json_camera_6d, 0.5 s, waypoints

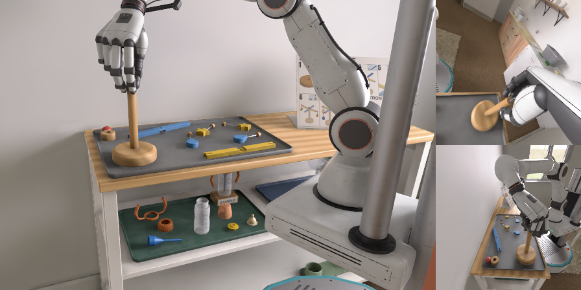R -230 -163 959, -4 93 36, -18 35 -92, 29, tips 21 41 176, 34 92 178, 9 92 178, -14 57 94, -30 55 84. Camera 431, 4 -93 -36
{"arm": {"position": [-0.230, -0.163, 0.959], "rotation": [0.982, 0.101, -0.157, -0.183, 0.349, -0.919], "gripper": 0.029, "thumb": [0.021, 0.041, 0.176], "index": [0.034, 0.092, 0.178], "middle": [0.009, 0.092, 0.178], "ring": [-0.014, 0.057, 0.094], "little": [-0.030, 0.055, 0.084]}}

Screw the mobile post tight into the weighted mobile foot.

{"arm": {"position": [-0.229, -0.164, 0.959], "rotation": [0.984, 0.095, -0.152, -0.176, 0.352, -0.919], "gripper": 0.013, "thumb": [0.021, 0.048, 0.176], "index": [0.034, 0.082, 0.178], "middle": [0.009, 0.084, 0.178], "ring": [-0.014, 0.057, 0.093], "little": [-0.030, 0.056, 0.083]}}
